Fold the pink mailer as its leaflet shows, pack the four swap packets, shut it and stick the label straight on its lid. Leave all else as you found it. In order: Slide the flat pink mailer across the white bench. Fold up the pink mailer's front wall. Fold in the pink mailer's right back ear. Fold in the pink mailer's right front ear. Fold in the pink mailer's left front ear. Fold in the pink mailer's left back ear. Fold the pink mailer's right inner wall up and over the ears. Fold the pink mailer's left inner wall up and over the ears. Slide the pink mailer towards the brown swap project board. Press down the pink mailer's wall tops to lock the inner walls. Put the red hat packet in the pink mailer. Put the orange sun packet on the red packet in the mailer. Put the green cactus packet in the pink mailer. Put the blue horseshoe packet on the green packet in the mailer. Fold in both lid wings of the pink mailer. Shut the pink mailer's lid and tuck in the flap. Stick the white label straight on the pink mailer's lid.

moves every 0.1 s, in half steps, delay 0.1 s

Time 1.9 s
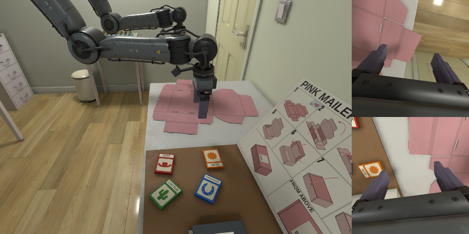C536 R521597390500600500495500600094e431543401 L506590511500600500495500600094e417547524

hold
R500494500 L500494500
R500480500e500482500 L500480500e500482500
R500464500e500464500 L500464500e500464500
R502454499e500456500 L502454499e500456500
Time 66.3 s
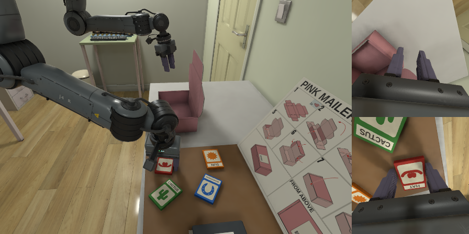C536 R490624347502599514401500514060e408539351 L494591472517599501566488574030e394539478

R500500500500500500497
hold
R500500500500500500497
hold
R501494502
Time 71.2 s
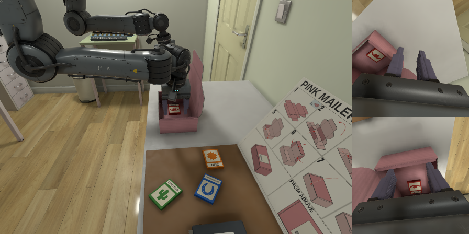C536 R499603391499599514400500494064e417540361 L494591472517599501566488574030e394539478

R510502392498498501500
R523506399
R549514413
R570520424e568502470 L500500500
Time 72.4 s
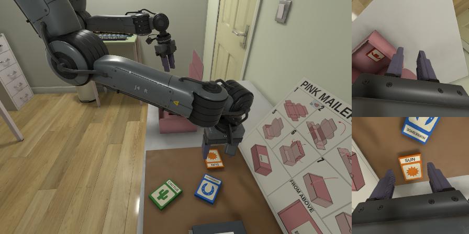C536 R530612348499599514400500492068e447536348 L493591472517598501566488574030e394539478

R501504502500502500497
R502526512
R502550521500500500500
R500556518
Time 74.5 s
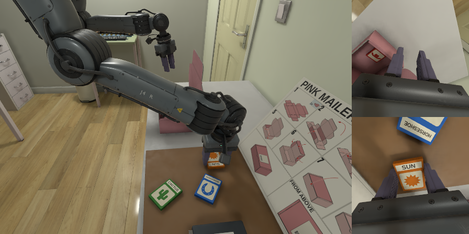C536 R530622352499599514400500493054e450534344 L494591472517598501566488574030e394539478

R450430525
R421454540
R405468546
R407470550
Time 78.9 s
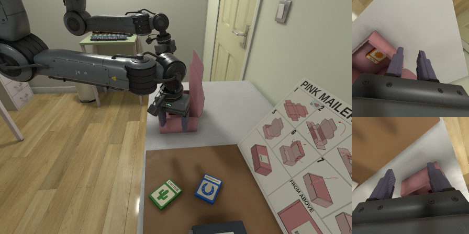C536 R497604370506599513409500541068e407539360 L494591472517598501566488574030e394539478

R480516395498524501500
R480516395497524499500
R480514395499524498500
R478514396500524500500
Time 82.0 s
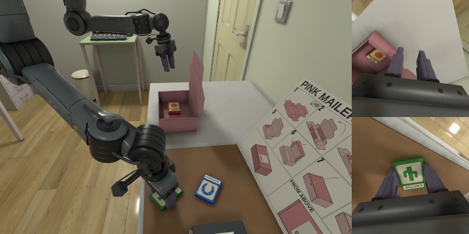C536 R490624321510599510432500574054e411540356 L493591472517598501566488574030e394539478

R502458508500502500500
R502428521500506500500
R508436553500512500500
R512462582500518500500
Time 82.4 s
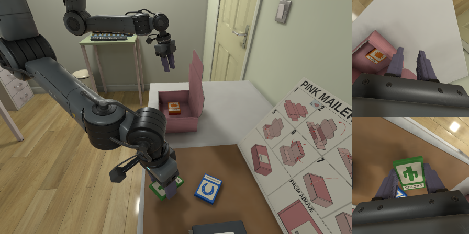C536 R490614325511599509435500576054e411539361 L494591472517598501566488574030e394539478

R515478596500520500500
R516482598500522500500
R518482597500522500500
R516484598500522500500
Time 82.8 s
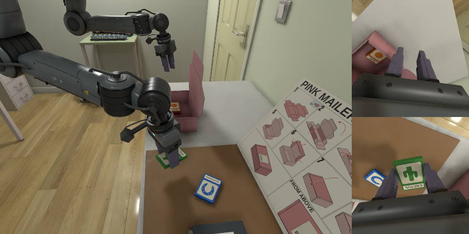C536 R494609345512599507448500585054e402538363 L493591472517599501566488574030e394539478

R514484599500522500500
R515482601502522499500
R515484601503522501500
R514488602501520502500
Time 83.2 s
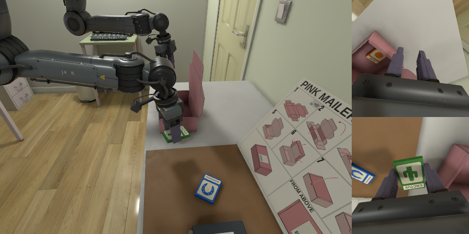C536 R497605367513599505463500593054e400538354 L493591472517599501566488574030e394539478

R511492601500520500500
R504496600502522499500
R499502600502522499500
R500504602500522500500
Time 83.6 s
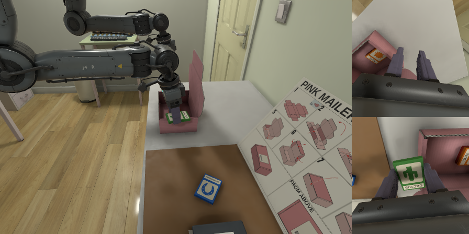C536 R499604389514599503479500598054e410539347 L493591472517598501566488574030e394539478

R500504602500520500500
R498502594500518500500
R497502558500512500500
hold
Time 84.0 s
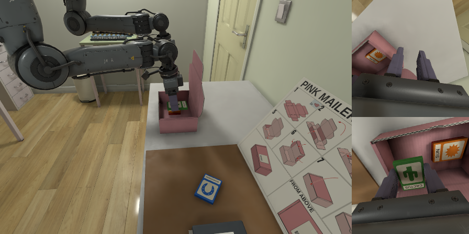C536 R498604410514599500494501600054e423540350 L493591472517598501566488574030e394539479

hold
R500498500503500501500
R501498502
R500500500
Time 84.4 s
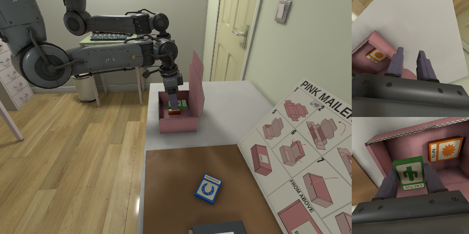C536 R499604410514599501495500600054e424540352 L493591472517599501566488574030e394539478

R499506498
R500534500
R500564500
R498576501
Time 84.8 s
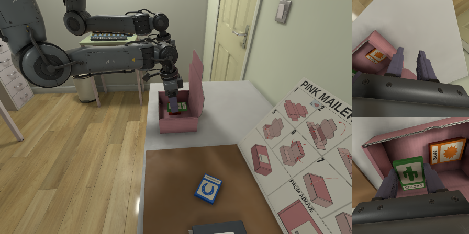C536 R499610410514599501495500600054e423540353 L494591472517598501566488574030e394539478

R500574500
R500558500
R500538500500500500510
R502518499
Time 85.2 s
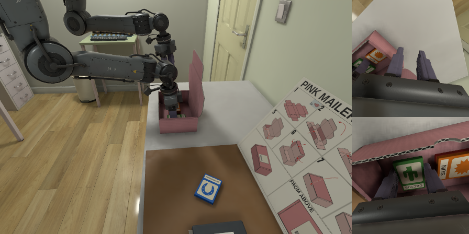C536 R498624410513599501495500600054e422540359 L493591472517598501566488574030e394539478

hold
hold
R498492501
R498456501
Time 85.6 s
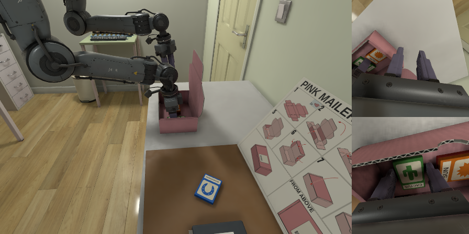C536 R499625410514599501495500600064e423540360 L493591472517598501566488574030e394539478

R501416497
R502402490500496500500
R499408478500492500500
R500442445500484500500
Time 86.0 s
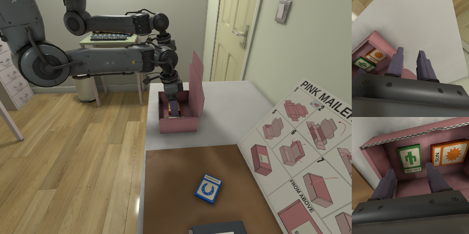C536 R499608409514599501493500600064e422540354 L494591472517598501566488574030e394539478

R501478413498474501500
R501498395498470501500
R502502394500468500500
R504502398500468500500
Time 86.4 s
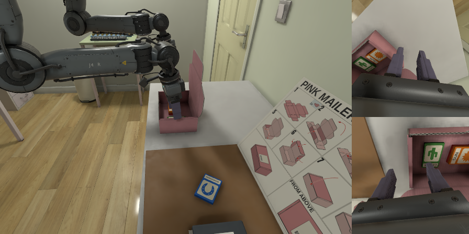C536 R499603390513599504474500597064e413540347 L493591472517599501566488574030e394539478

R507504399500468500504
R516506398499468498500
R523510399499470498500
R531514402498470501500
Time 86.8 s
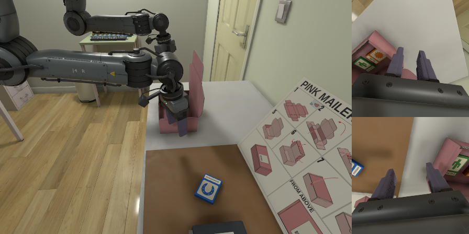C536 R501604368513599507451500587064e405539354 L493591472517599501566488574030e394539478

R537516403498470501500
R539516404500470500500
R538516405500470500500
R539516407499468498500
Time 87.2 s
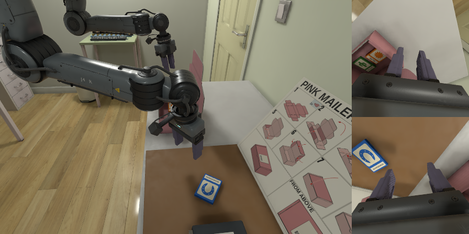C536 R509608347510599510432499573068e415540360 L493591472517598501566488574030e394539478

R539516404497468499500
R538516402498470501500
R536512410500472500500
R522506448500482500500
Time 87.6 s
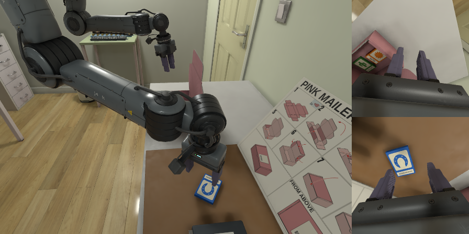C536 R518611326507599512417500555068e431540353 L494591472517598501566488574030e394539478

R507502483
hold
hold
R507526510499500498497
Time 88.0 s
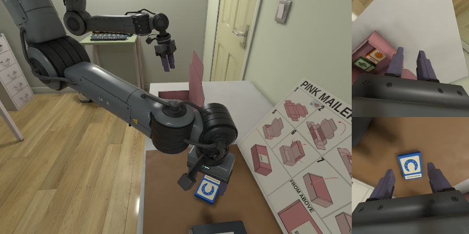C536 R519612322507599512414500551068e436539348 L493591472517599501566488574030e394539478

R512554518
R508560516
R505548504
R503526501e508498498
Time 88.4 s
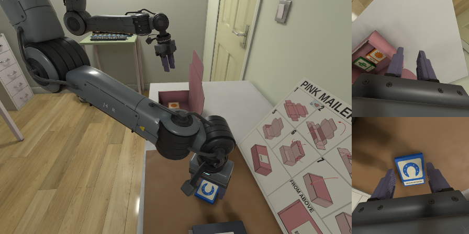C536 R521622325507599512414500550065e438538344 L493591472517598501566488574030e394539478

R500508500
hold
R499500498500500500497
hold
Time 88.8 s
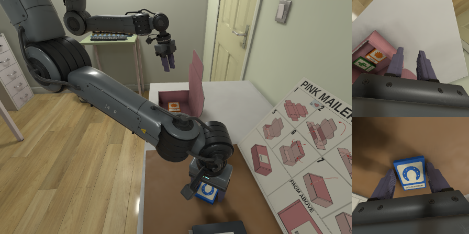C536 R521624325507599512414500551062e438538344 L493591472517598501566488574030e394539478

R500498500500500500497
hold
R500500500500500500497
hold
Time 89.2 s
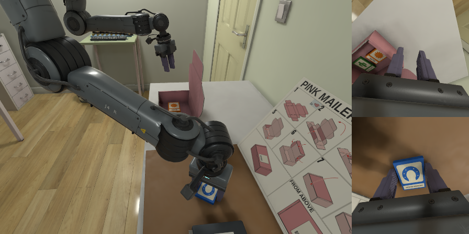C536 R521624325507599512414500551056e438538344 L493591472517599501566488574030e394539478

R500500500500500500497
hold
R499494503
R498458508500502500500
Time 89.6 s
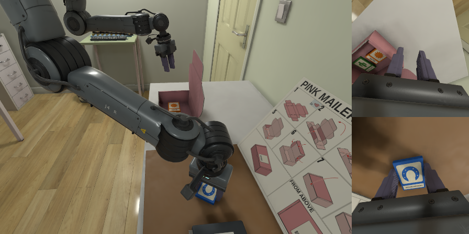C536 R521624325507599512414500551054e438538344 L493591472517599501566488574030e394539478

R492426520500508500500
R477434546500518500500
R461460575501526502500
R455478590501530502500
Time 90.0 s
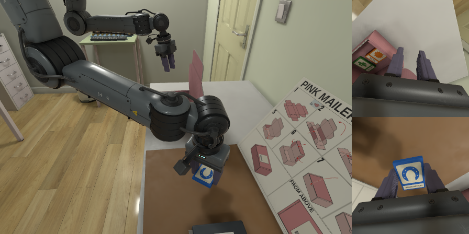C536 R518611332509599511419501558054e432539352 L494591472517598501566488574030e394539478

R457482593500532500500
R458482591500532500500
R458482591500530500500
R460482590500530500500
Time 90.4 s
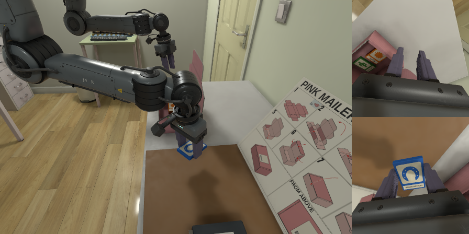C536 R508607352511599509435500576054e416540359 L493591472517599501566488574030e394539478

R460482590501532502500
R467486595501532502500
R478492598502532499500
R488496600502532499500
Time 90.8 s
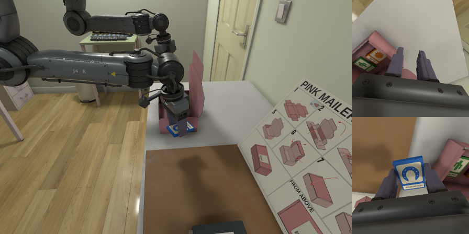C536 R500604372512599506455500590054e405539354 L493591472517599501566488574030e394539478

R493500601500530500500
R496504602500530500500
R497504601501530502500
R497504604503530501500
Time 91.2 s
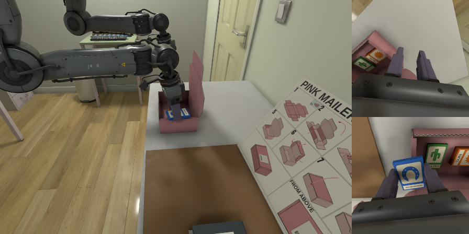C536 R499604394514599502478501598054e413540347 L494591472517598501566488574030e394539478

R499502596502530499500
R499502557500518500500
R500500518
hold
